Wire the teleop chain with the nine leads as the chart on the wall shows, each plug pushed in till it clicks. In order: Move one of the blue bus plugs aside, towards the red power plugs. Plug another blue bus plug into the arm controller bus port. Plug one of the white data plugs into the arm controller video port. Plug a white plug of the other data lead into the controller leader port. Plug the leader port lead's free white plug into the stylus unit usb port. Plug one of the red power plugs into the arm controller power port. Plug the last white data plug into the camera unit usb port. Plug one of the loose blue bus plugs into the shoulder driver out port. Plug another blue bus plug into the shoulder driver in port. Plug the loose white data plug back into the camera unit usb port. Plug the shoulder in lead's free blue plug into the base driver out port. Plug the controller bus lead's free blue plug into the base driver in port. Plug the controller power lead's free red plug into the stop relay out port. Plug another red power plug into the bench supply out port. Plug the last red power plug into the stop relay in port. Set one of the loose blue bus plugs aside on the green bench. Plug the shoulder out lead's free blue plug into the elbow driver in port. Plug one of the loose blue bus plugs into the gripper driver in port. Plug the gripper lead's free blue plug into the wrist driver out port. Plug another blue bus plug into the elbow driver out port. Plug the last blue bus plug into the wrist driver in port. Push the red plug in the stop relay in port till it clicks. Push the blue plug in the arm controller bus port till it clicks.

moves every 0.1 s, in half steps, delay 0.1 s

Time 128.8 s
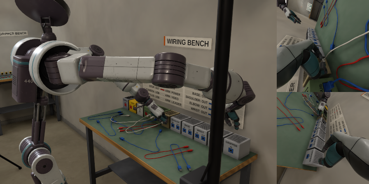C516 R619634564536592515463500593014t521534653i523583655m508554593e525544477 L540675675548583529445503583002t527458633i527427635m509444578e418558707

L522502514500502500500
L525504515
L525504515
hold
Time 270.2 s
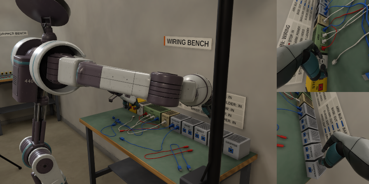C516 R603637582543590491521500598014t522534653i523582655m509554593e520558467 L484667728516583554404502527015t525467633i526417635m508446593e359555728

R568492425501514504500
R548498446501510504500
R533496463501508502500
R517496482
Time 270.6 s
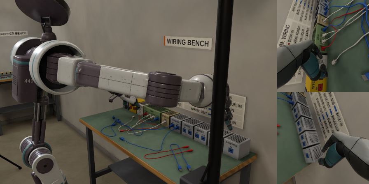C516 R617635566537592488530500595014t522534653i523582655m509554593e518558464 L484667728516583554404502527015t525467633i526417635m508446593e359555727

hold
hold
hold
L503518501
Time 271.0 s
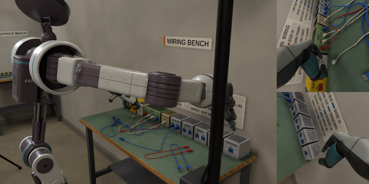C516 R619635564537592488532500595014t522534653i523582655m509554593e518558464 L484667728516583554404502527015t525467633i526417635m508446593e359554727

L506538501500498500500
L506552501
L506548501
L503540501
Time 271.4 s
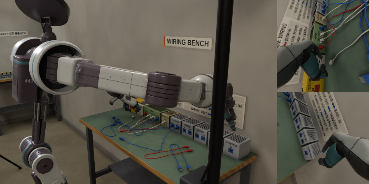C516 R619635564537592488532500595014t522534653i523582655m509554593e518558464 L485673728516583554403502526015t525467633i526417635m508446593e361559727

L502530499
L500518500500500500500
hold
L500500500
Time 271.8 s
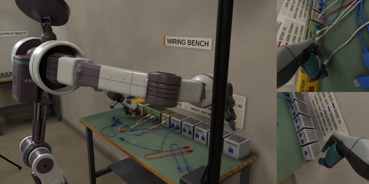C516 R619635564537592488532500595014t522534653i523582655m509554593e518558464 L485679728516583554403502526015t525467633i526417635m508446593e363564726

hold
L500502500t499498500i500502500
L500508500t500499500i500501500
L500514500t500497499i500503499m500500499
L500516500t500498500i500502500m500500501
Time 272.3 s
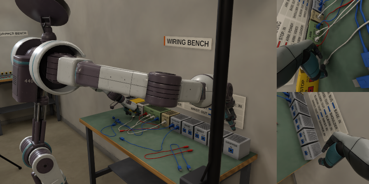C516 R619635564537592488532500595014t522534653i523582655m509554593e518558464 L485680728516583554403502526013t524465633i526418635m508446593e363565726

L500516500t500499500i500502500m501500500
L498516501t500498499i500503499m500500498
L498514501t500499500i500501500m500499500
L500508500t500499500i500502500m499500500
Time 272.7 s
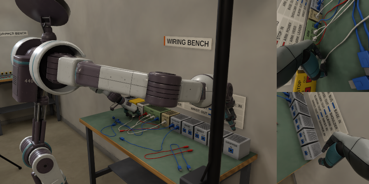C516 R619635564537592488532500595014t522534653i523582655m509554593e518558464 L485684728516583553403501526010t524463633i526421635m509446592e363568726

L499506498t500501501i500499501m500500502
hold
Li500498500
L500504500
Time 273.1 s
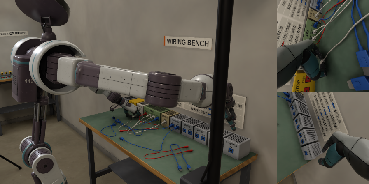C516 R619635564537592488532500595014t522534653i523582655m509554593e518558464 L485684728516583554403502526009t524463633i526421635m509446593e363568725

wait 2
Lt500498500i500500501
L502502499t500495500i500504501
hold
Li500504500
